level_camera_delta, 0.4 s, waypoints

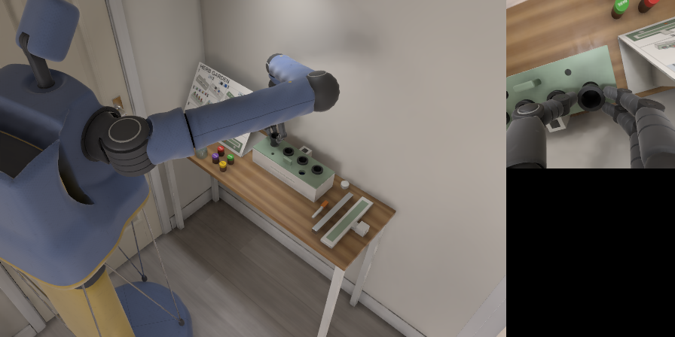R 101 1294 1455, 0 100 0, -44 0 90, 42, tips 0 -33 176, 15 31 178, -15 30 178. Base. Camera 1441, 0 72 69, 100 0 0

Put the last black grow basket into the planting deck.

R501534500501500500485t500507499i500494499m500496499
